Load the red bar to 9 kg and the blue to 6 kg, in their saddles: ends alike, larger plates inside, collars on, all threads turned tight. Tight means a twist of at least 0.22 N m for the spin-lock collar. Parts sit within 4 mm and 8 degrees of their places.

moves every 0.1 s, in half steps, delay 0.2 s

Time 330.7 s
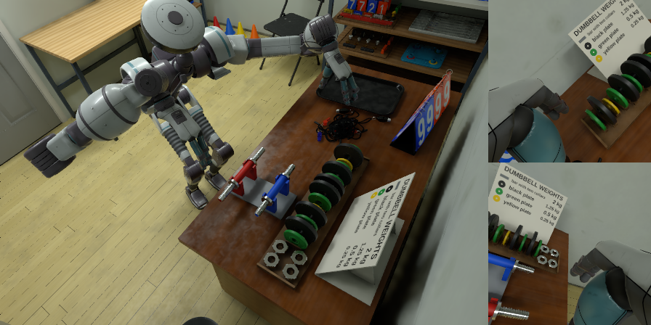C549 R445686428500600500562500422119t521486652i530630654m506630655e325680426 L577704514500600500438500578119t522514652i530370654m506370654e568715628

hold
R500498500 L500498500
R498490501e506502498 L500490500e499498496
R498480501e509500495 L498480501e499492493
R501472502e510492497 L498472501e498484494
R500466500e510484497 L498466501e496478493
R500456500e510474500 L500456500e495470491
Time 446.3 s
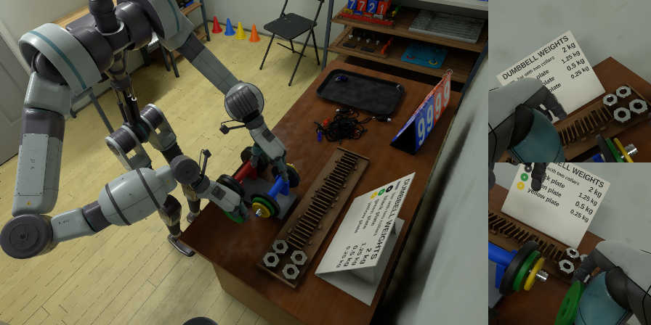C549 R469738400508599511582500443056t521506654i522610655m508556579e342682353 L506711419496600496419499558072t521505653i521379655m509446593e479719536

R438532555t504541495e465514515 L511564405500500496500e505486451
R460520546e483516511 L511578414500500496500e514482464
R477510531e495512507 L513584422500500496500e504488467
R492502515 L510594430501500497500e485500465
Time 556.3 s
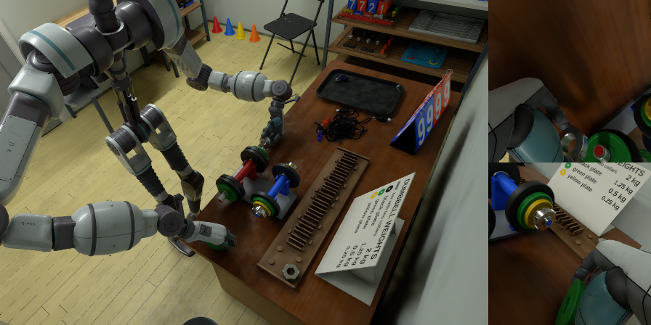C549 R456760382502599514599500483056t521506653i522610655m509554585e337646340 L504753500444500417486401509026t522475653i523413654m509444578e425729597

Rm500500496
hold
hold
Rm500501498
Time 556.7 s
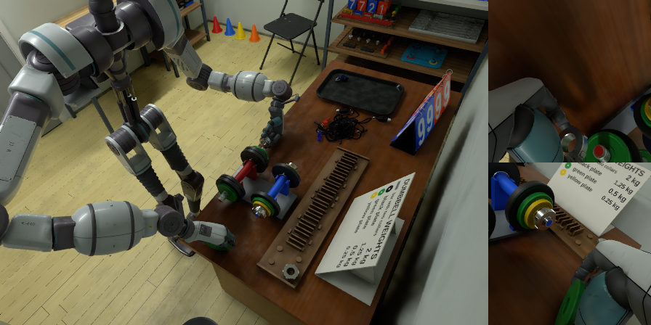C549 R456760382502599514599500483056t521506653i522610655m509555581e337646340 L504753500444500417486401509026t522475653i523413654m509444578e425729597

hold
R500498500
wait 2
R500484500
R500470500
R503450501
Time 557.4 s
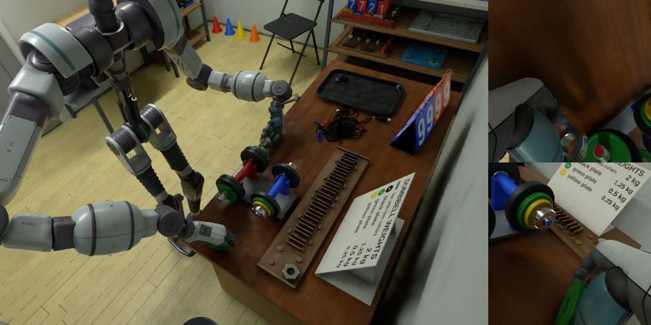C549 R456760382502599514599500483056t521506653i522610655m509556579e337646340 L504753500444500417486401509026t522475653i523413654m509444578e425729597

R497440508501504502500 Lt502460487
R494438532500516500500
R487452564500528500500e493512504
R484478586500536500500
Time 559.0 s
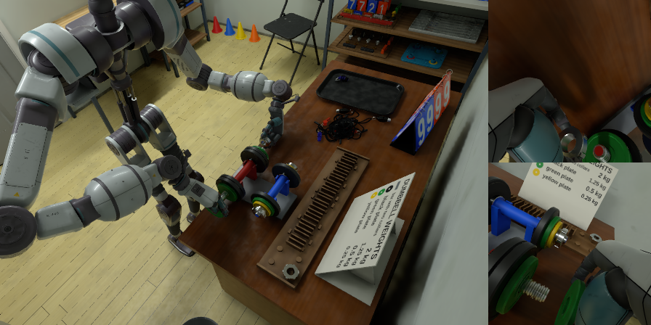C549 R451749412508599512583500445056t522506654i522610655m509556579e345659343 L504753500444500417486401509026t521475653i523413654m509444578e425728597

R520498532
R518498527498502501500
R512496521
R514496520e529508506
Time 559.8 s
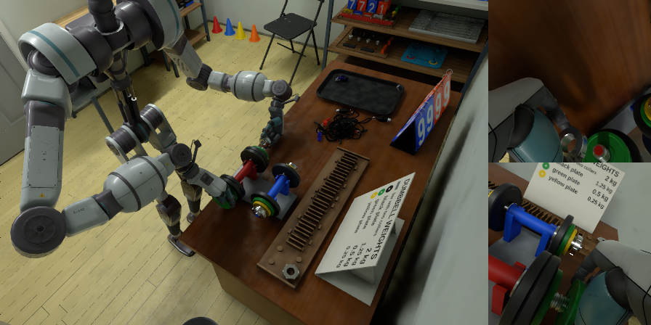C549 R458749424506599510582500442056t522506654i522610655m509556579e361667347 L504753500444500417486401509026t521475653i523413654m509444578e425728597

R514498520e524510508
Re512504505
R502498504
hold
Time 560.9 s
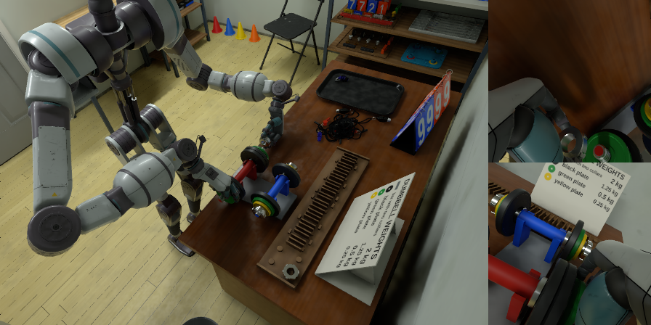C549 R461749428506599510582500442058t522505653i522611655m509556579e366670348 L504753500444500417486401509026t521475653i523413654m509444578e425728597

Rt500498500i500502500
Rt500493500i500507500m500499504
Rt500489500i500511500m500500507
Rt500493500i500507500m500500507
Rt500498500i500501500m500500508
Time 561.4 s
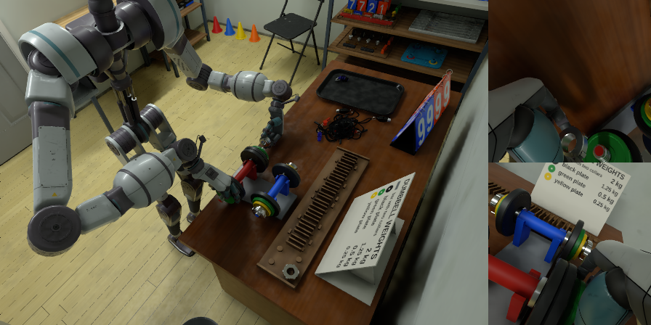C549 R461749428506599510582500442067t522499653i522618655m509555581e366670348 L504753500444500417486401509026t522475653i523413654m509444578e425728597

Ri500498500m500500506
Rm500499505
Rm500500503
hold
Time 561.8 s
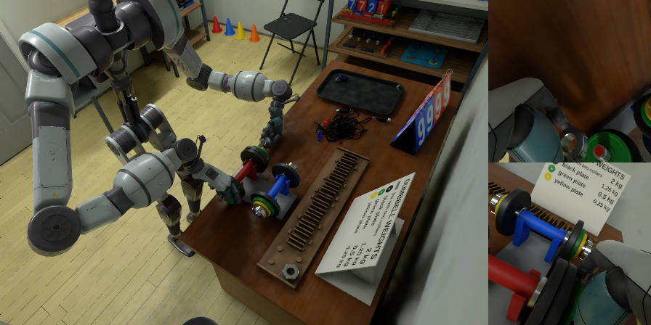C549 R461749428506599510582500442073t522494654i522621655m509555590e366670348 L504753500444500417486401509026t522475653i523413654m509444578e425728597

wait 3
R500498500
R499486498
R498472496
R497454495e498474487
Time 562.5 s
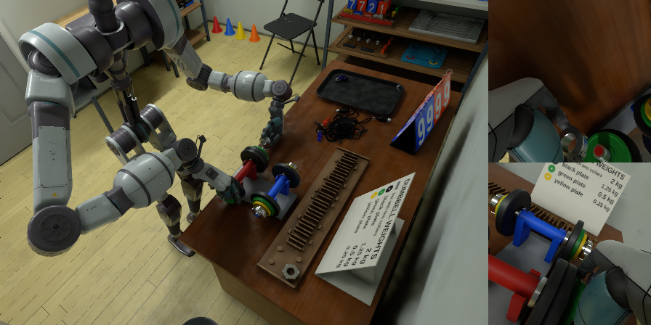C549 R461748428506599510582500442073t522494654i522621655m509555593e366670348 L504753500444500417486401509026t522475653i523413654m509444578e425728597

R498440492e499464485
R514432473e496454482
R531436449498500501500e493448481
R551460428e497452484
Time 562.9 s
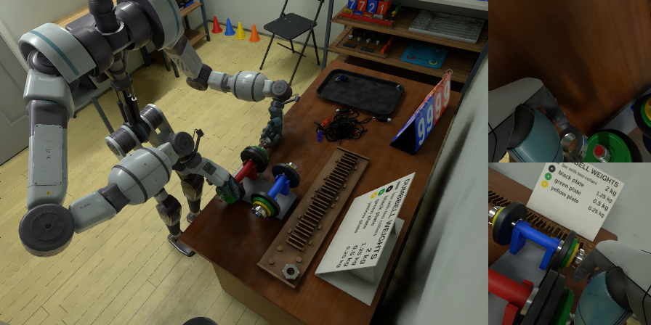C549 R461738426507599510582500443073t522494654i522621655m509555593e365665346 L504753500444500417486401509026t522475653i523413654m509444578e425729597

R565486414497500504500e501464488
R573506408497500504500e508476494
R574516410496502502500e514484497
R572524411496502502500e519492502
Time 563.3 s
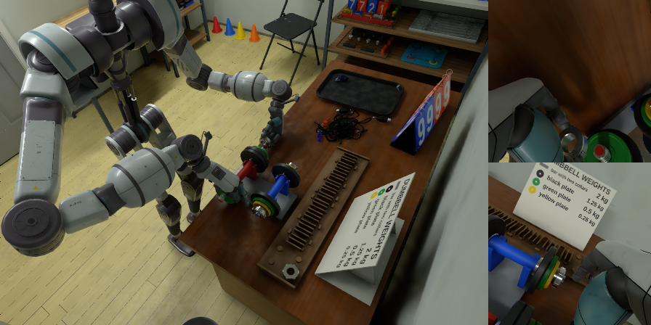C549 R472731411505600508582501443073t522494654i522621655m509555593e364656343 L504753500444500417486401509026t522475653i523413654m509444578e425729597

R573526413494502501500e524494504
R573528413e529498506
R572534415496500502500e534502506
R571536414496500502500e538506508
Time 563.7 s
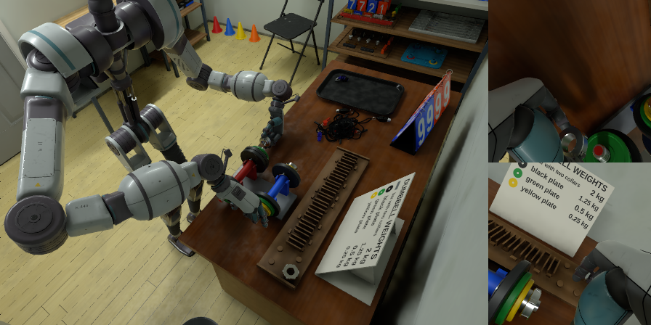C549 R487736392503600505581501442073t522494654i522621655m509555593e368653343 L504753500444500417486401509026t522475653i523413654m509444578e425728597

R572534415494502501500e541506511
R572534415494502501500e545506514
R571536418e548508516
R566534421496500500500e546510517
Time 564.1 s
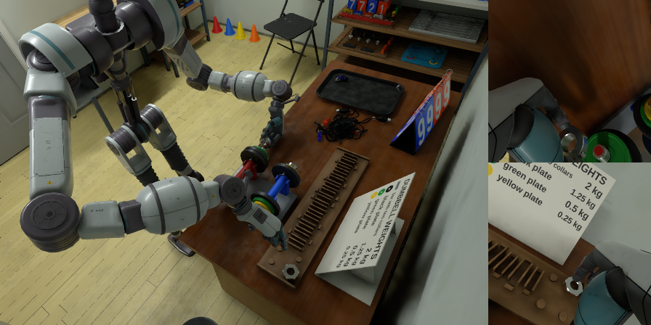C549 R502743374500600503581501441073t522494653i522621655m509555593e376653345 L504753500444500417486401509026t522475653i523413654m509444578e425729597

R559532429e545510518
R543524447
R528514466
R511508486
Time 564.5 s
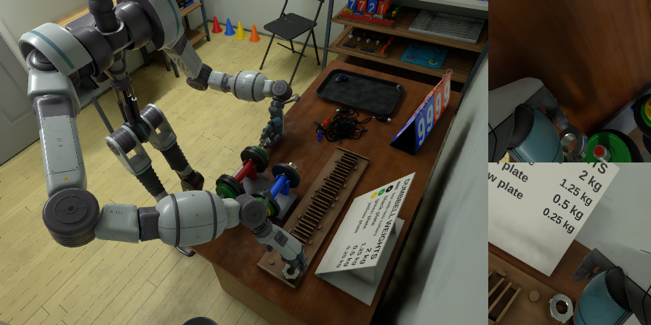C549 R516750358499600501581501441073t522494654i522621655m509555593e388655349 L504753500444500417486401509026t522475653i523413654m509444578e425728597

hold
hold
hold
R500502500
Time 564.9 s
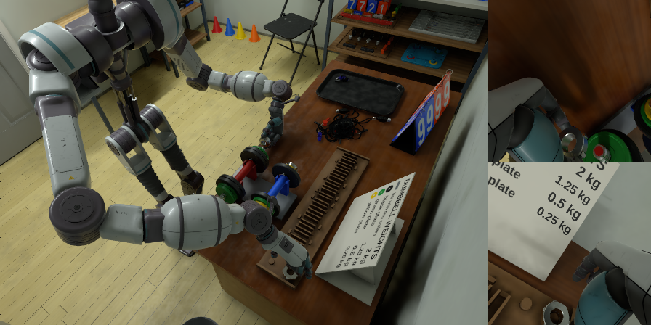C549 R518751356500600500581500441073t522494654i522621655m509555593e389656349 L504753500444500417486401509026t522475653i523413654m509444578e425728597

hold
R500502500 Lt503460487
hold
R500502500
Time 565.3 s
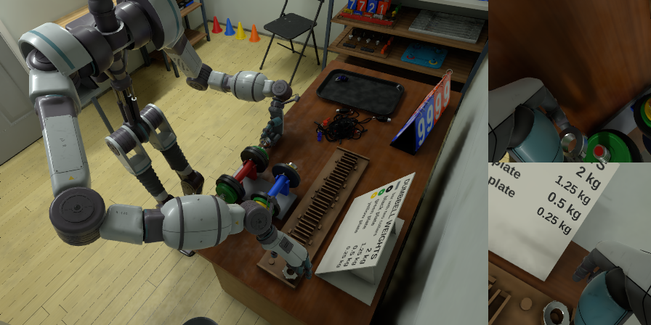C549 R518751356500600500581500441073t522494653i522621655m509555593e389656349 L504753500444500417486401509026t522475653i523413654m509444578e425728597

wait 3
Rt500503500i500496500
Rt500506500i500493500
Rt500509500i500491500
Rt499510500i499490500
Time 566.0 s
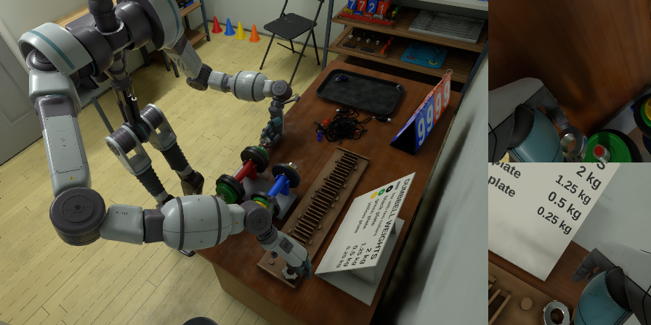C549 R518752356500600500581500441070t522496654i522619655m509555593e389656349 L504753500444500417486401509026t521475653i523413654m509444578e425728597

Rt499510500i499490500
Rt500510500i500489500
Rt500509500i500496500
Rt500507500i500496500
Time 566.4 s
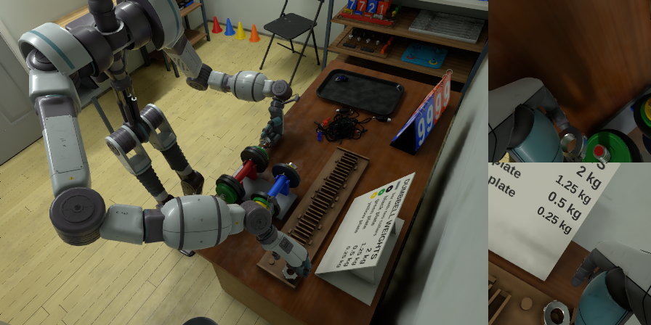C549 R518752356500600500581500441054t521507654i521608655m509555593e389656349 L504753500444500417486401509026t521475653i523413654m509444578e425728597

Rt500502500i500497500
Rt500502500
Rt500507499i501491499m500499499
Rt500499500i500499500m500499500
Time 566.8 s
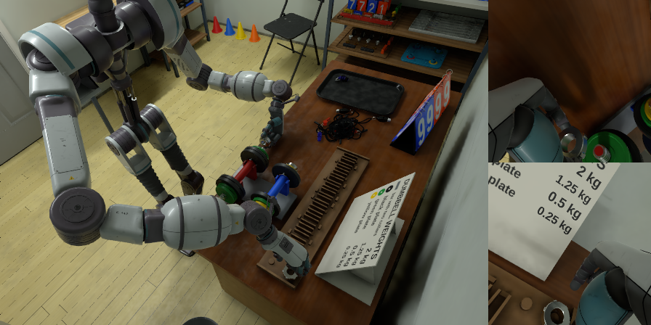C549 R518752356500600500581500441042t521515654i521601655m509555593e389656349 L504753500444500417486401509026t521475653i523413654m509444578e425728597

Rt500502500i500498500 Lt506460488
Rt500498500i500504500m500500501
hold
hold
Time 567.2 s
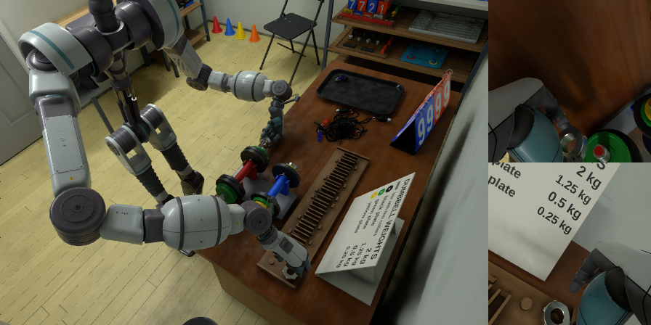C549 R518752356500600500581500441038t521517653i521597655m509554592e389656349 L504753500444500417486401509026t521475653i523413654m509444578e425728597

hold
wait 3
R500504500
R502514499
R502526499498500501500
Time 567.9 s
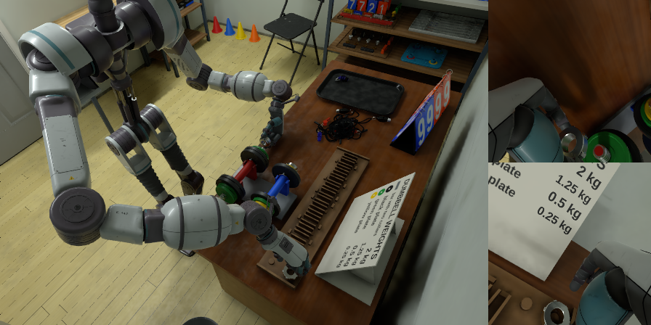C549 R518752356500600500581500441039t521517653i522599654m509554593e389656349 L504753500444500417486401509026t523475653i523413654m509444578e425728597

R501536497
R501540497
R501540497e508516507
R500534500e508512507
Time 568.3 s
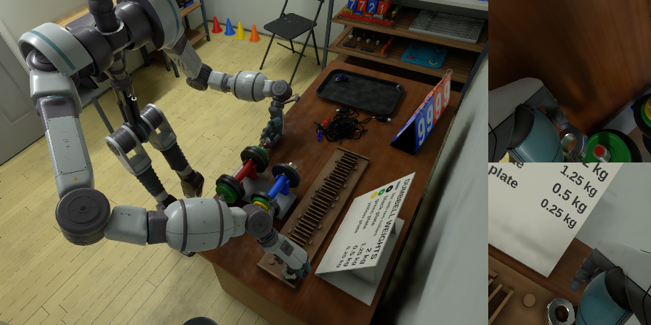C549 R518759355499600500581500441039t521517653i522599654m509554593e391660351 L504754500444500417486401509026t523475653i523413654m509444578e425728597

R500526500
R500512500
Lt503460487
hold
